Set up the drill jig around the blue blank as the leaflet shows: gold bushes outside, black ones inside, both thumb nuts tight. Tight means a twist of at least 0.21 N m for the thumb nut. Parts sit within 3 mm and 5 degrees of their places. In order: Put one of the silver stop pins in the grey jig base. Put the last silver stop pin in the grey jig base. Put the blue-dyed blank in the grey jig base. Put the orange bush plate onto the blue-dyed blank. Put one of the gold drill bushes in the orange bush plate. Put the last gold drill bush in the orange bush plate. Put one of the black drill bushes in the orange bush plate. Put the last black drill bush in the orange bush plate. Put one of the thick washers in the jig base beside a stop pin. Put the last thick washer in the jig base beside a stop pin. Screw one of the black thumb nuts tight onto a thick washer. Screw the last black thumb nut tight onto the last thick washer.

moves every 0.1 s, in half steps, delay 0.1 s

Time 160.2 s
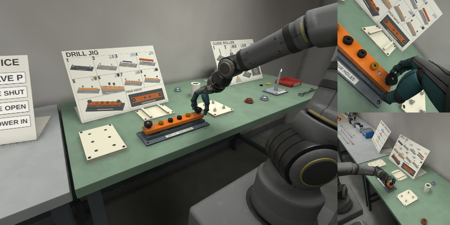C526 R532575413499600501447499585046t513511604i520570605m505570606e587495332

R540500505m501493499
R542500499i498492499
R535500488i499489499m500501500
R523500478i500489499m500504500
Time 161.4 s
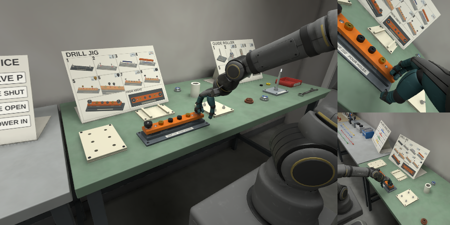C526 R532574403499600501448499585041t513511604i520567605m505562604e591496324

R465504514m502508502
R476504524m501508502
R490502531m500508501
R504500536m500506501
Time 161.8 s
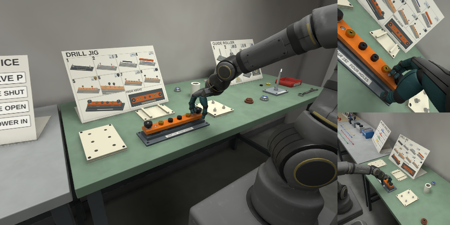C526 R528575406500600500447500585044t513511604i520567605m506569606e587495329

R517500537
R528500536m499502500
R538500530m498498499
R544500521m498495499
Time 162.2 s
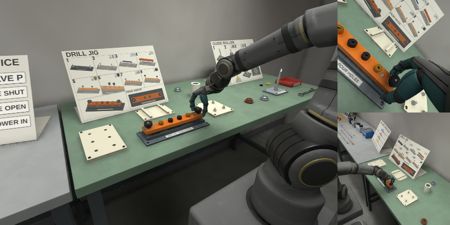C526 R531575412499600500447500585048t513511604i521569605m506574606e587495332

R545500511i499498500m498494499
R542500503i498494500
R535500490i497490500m500498500
R525500480i498488500
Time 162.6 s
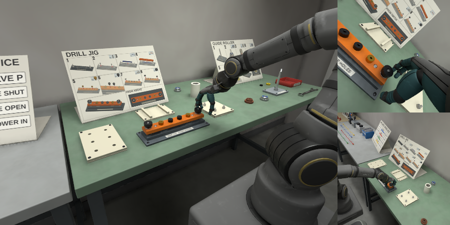C526 R538575413499600500448499585047t513511604i520574605m505568605e592497331

R510500471i499489500
R498500468i500491500
R484500465
R474502468i501499500
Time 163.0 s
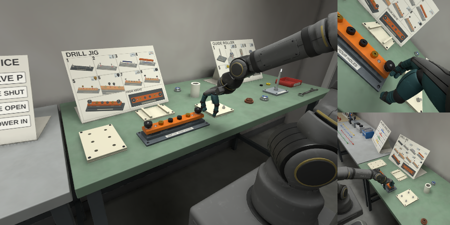C526 R539575408499600500448499585041t513511604i519562605m505568605e594497326

R466502472i501504500
R458500479i501505500
R453502489
R456502501i500502500
